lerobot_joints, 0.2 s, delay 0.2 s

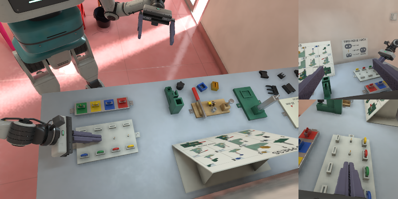R joints 67 45 -86 89 -78 33 -38, 567 -80 822, 32 69 -65, 90 -43 0, 1. L joints -16 21 49 128 -75 74 -45, 398 318 1025, 76 -64 -7, -64 -76 7, 128. Torso joints 327. Base. Camera 799 -139 1538, -31 41 -86, 61 77 15
{"right_j1.pos": 66.9, "right_j2.pos": 45.4, "right_j3.pos": -85.7, "right_j4.pos": 89.0, "right_j5.pos": -77.8, "right_j6.pos": 33.5, "right_j7.pos": -37.6, "right_grip.pos": 1, "left_j1.pos": -16.3, "left_j2.pos": 20.9, "left_j3.pos": 49.4, "left_j4.pos": 127.5, "left_j5.pos": -75.1, "left_j6.pos": 73.8, "left_j7.pos": -44.9, "left_grip.pos": 100, "t1.pos": 326.9, "forward.pos": 0.0, "left.pos": 0.0, "turn_left.pos": 0.0}

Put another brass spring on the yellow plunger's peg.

{"right_j1.pos": 68.6, "right_j2.pos": 46.4, "right_j3.pos": -86.0, "right_j4.pos": 91.4, "right_j5.pos": -79.1, "right_j6.pos": 34.1, "right_j7.pos": -34.6, "right_grip.pos": 2, "left_j1.pos": -16.3, "left_j2.pos": 20.8, "left_j3.pos": 49.4, "left_j4.pos": 127.5, "left_j5.pos": -75.1, "left_j6.pos": 73.8, "left_j7.pos": -44.9, "left_grip.pos": 100, "t1.pos": 327.0, "forward.pos": -0.1, "left.pos": 0.0, "turn_left.pos": 0.0}
